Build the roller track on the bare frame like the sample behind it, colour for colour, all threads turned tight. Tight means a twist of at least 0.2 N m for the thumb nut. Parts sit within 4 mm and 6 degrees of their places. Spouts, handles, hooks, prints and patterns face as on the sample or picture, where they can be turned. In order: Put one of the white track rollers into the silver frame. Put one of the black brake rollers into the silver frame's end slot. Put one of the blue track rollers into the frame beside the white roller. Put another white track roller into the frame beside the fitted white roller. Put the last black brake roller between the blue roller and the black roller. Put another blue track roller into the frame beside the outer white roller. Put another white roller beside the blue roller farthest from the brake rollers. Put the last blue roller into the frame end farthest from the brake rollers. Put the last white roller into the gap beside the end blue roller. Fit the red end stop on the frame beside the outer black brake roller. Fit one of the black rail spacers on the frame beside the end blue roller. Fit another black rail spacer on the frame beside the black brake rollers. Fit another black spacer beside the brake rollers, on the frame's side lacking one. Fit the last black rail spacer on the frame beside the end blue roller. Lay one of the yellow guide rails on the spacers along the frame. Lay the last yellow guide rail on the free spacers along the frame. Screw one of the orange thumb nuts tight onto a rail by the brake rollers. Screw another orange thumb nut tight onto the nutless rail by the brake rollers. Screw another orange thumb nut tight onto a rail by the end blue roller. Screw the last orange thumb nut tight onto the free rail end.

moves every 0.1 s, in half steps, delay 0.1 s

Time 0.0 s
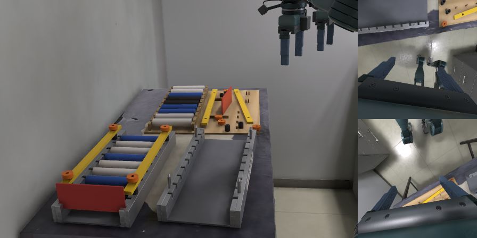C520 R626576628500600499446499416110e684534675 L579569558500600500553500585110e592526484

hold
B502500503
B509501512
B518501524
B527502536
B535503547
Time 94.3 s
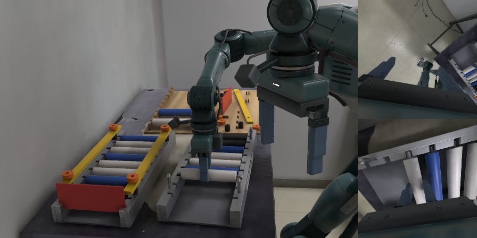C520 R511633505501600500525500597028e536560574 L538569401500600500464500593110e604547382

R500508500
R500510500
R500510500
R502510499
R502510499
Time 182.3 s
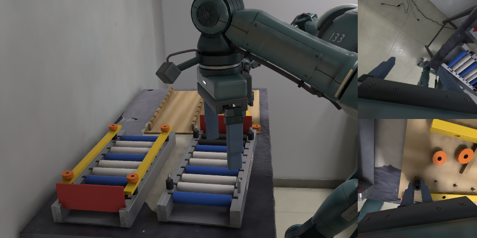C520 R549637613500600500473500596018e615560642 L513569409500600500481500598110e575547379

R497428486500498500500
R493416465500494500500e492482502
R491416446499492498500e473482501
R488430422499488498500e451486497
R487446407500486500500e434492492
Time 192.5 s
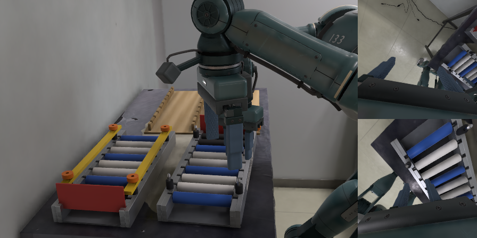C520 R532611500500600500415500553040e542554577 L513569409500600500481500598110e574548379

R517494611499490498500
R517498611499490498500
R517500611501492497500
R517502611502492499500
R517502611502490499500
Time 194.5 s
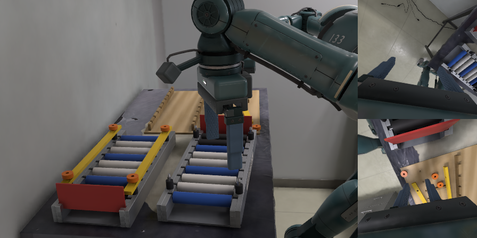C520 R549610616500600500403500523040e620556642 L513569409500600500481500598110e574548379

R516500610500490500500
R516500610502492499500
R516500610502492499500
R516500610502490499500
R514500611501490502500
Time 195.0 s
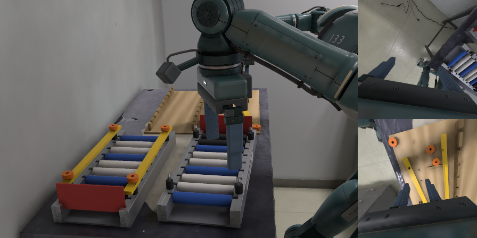C520 R553610647501600500401501514040e628556642 L513569409500600500481500598110e574548379

R514500611501490502500
R517504611502492499500
R516508610502492499500
R515514608502490499500
R513526604503490501500
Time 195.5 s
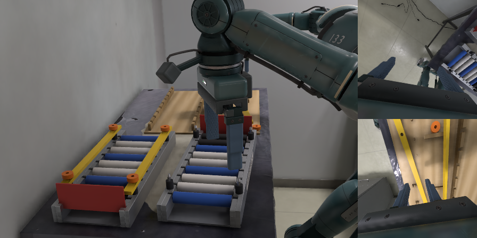C520 R557611674500600500400500507040e624557642 L513569409500600500481500598110e574548379

R512540598503492501500e454500502 Le501500502
R510554578502494499500
R505558556503494501500
R502554529
R499536512
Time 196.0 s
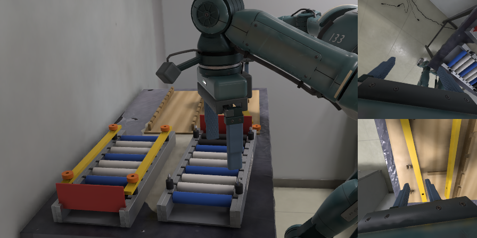C520 R560624694500600501400500501040e614558642 L513569409500600500481500598110e574548379

R498518501500500500500
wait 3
R500500500
hold
hold
R500504491
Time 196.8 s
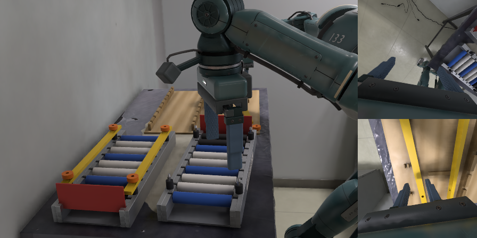C520 R560627694500600501400500501040e613559642 L513569409500600500481500598110e574548379

R499508480
R498514462
R498520446
R497528431498500501500
R496536425
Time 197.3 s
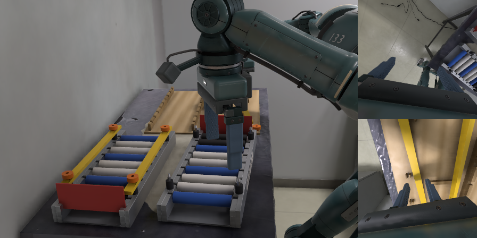C520 R559631683500600501400500501040e620559642 L513569409500600500481500598110e574548379

R496542438
R499544460
R501538481
R499526494
R500514500
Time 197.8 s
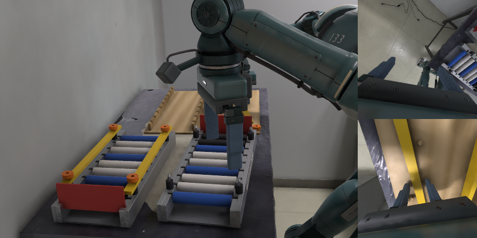C520 R559641674500600500400500501040e622559642 L513569409500600500481500598110e574548379

hold
hold
hold
R500500500500500500475
hold
hold
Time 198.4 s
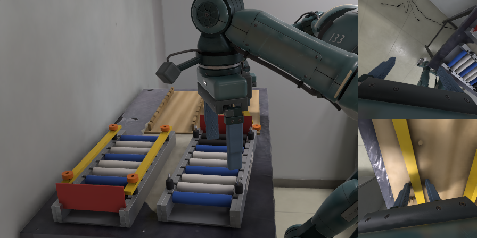C520 R559641674500600500400500501030e621559642 L513569409500600500481500598110e574548379

hold
hold
hold
R500492500500500500493
R500482500
R499458498
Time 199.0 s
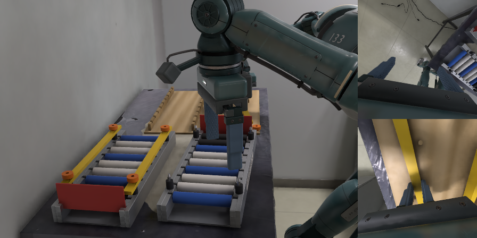C520 R559640674500600500400500501021e622559642 L513569409500600500481500598110e574548379

R497432495500502500504
R498412483
R496402468
R493406449499502498500
R491416428499504498500
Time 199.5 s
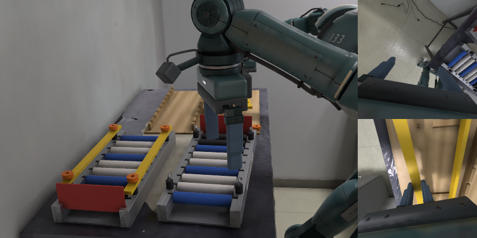C520 R558620669500600501400500502021e628556642 L513569409500600500481500598110e574548379

R489434411498504501500
R487452400498504501500
R488470393497504499500
R487484387499506498500
R486492385500506500500
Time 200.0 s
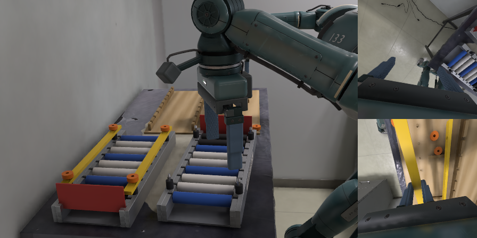C520 R556606645500600500400500506021e630555642 L513569409500600500481500598110e574548379

R487498387498504501500
R487500387497504499500
R488502384497506499500
R488500384500506500500e445498502 Le501500502
R487500387500504500500e435496501
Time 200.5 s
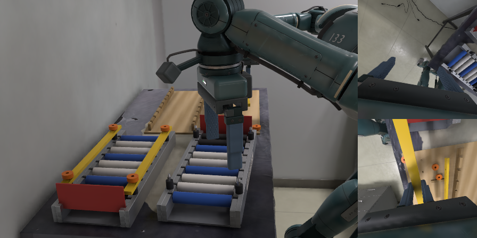C520 R552606615500600500401500511021e620556642 L513569409500600500481500598110e574548379

R485498388500504500500e425496495
R487502387497506499500e416498491
R487500387498506501500e407496484
R489500386500506500500e396496476
R487498387500504500500e391494466
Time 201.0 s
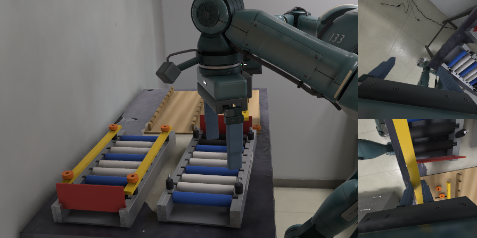C520 R549606585500600501401500515021e596555639 L513569409500600500481500598110e574548379

R487498387499504498500e387494454
R487500387498506501500e390496443
R487502387498506501500e394496434
R487504387498506501500e398496421
R487504387500506500500
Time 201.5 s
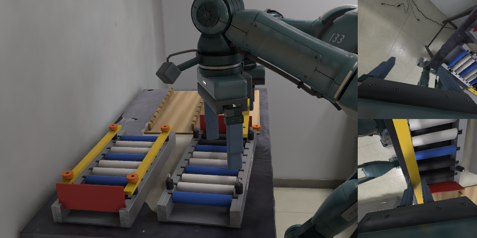C520 R546606555501600501402501520021e567553623 L513569409500600500481500598110e574548379

R488508388500506500500
R488516388
R489530399498504501500
R491544416
R495548444498502501500
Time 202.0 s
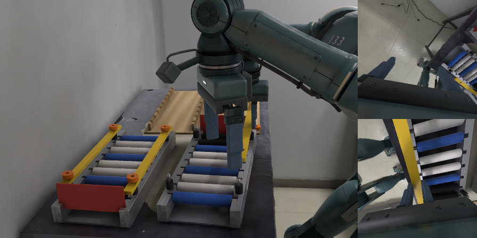C520 R543611527501600501403501524021e549556600 L513569409500600500481500598110e574548379

R497538474
R499524494
R500512500
hold
hold
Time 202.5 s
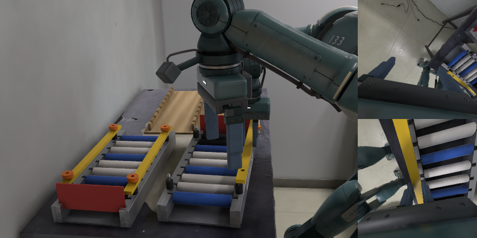C520 R542618522501600500403501525021e547560596 L513569409500600500481500598110e574548379

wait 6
R498502501
R494504501
R492506502
R492506502
R493504504
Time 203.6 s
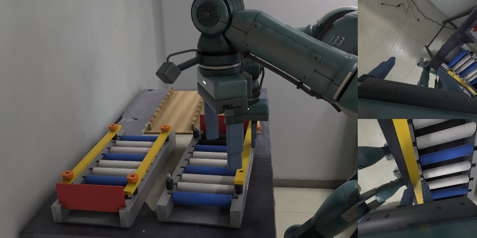C520 R541619522501600500403501525021e548560597 L513569409500600500481500598110e574548379

R492504502
R494506501
R498510501
R500510500
R500510500
